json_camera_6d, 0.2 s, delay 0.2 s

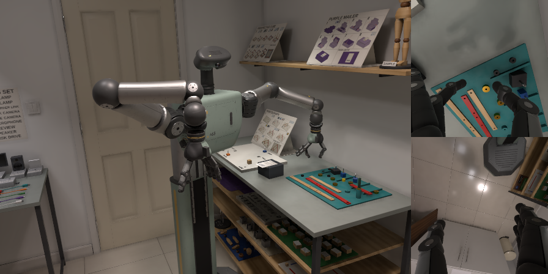R -23 151 1132, 5 96 27, 75 -21 63, 126, tips 0 -75 145, 23 74 147, 0 74 147, -23 74 147. L 664 113 2012, 5 96 28, 98 1 -19, 48, tips 0 34 145, 23 -102 129, 0 -32 146, -23 -102 130. Base. Camera 800, -5 -96 -27
{"right": {"position": [-0.023, 0.151, 1.132], "rotation": [-0.658, -0.168, 0.734, 0.751, -0.212, 0.625], "gripper": 0.126, "thumb": [0.000, -0.075, 0.145], "index": [0.023, 0.074, 0.147], "middle": [0.000, 0.074, 0.147], "ring": [-0.023, 0.074, 0.147]}, "left": {"position": [0.664, 0.113, 2.012], "rotation": [0.185, -0.281, 0.942, 0.982, 0.007, -0.191], "gripper": 0.048, "thumb": [0.000, 0.034, 0.145], "index": [0.023, -0.102, 0.129], "middle": [0.000, -0.032, 0.146], "ring": [-0.023, -0.102, 0.130]}, "base": [0.000, 0.000, 0.000]}

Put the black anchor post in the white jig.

{"right": {"position": [-0.022, 0.151, 1.132], "rotation": [-0.658, -0.168, 0.734, 0.751, -0.211, 0.625], "gripper": 0.126, "thumb": [0.000, -0.075, 0.145], "index": [0.023, 0.074, 0.147], "middle": [0.000, 0.074, 0.147], "ring": [-0.023, 0.074, 0.147]}, "left": {"position": [0.756, 0.126, 1.979], "rotation": [-0.049, -0.266, 0.963, 0.997, -0.064, 0.033], "gripper": 0.059, "thumb": [0.000, 0.039, 0.144], "index": [0.023, -0.103, 0.129], "middle": [0.000, -0.037, 0.146], "ring": [-0.023, -0.102, 0.129]}, "base": [0.000, 0.000, 0.000]}
